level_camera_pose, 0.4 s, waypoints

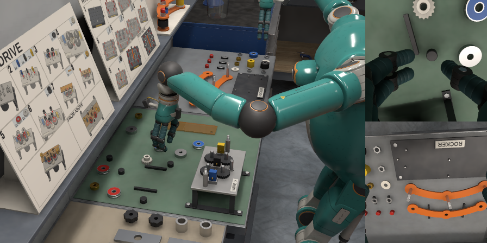R 313 666 1793, 0 100 0, -22 0 -98, 126, tips 0 -75 146, 12 74 147, -12 74 147. L -52 829 1253, -8 100 1, 50 3 87, 29, tips 0 25 145, 12 -21 146, -12 -21 146. Base. Camera 919, 0 52 86, 100 0 0
R578666698500600500478500402126t500500500i500500500m500500500 L487707563492600501550503587029t500500500i500500500m500500500 B500500500

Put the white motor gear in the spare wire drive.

R578666698498600500478500402126 L477716568492600506586504550026t500498500i500499500 B500499500
